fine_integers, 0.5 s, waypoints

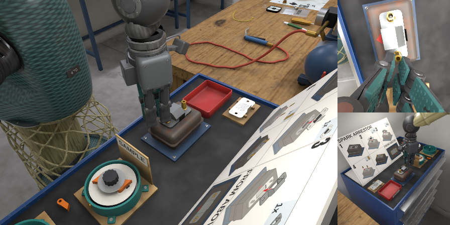R 677 -199 93, 1 0 -100, 76 -65 1, 9. Camera 894 -516 438, -38 64 -67, 88 47 -5
67678,-19934,9250,28480,13119,154,943

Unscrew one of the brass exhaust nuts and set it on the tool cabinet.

69724,-20317,9240,18293,25510,94,33
